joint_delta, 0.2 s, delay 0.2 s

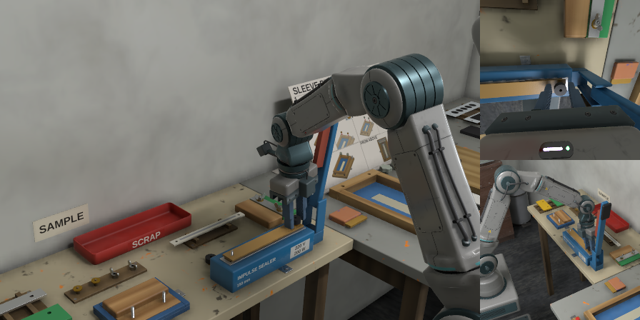R joints -13 23 -22 103 1 53 161, 551 -64 79, 2 -14 -99, 21 -97 14, 33. Torso joints 383. Camera -312 742 727, 73 -55 -40, -59 -81 3

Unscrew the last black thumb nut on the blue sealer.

R492501490499505502543500
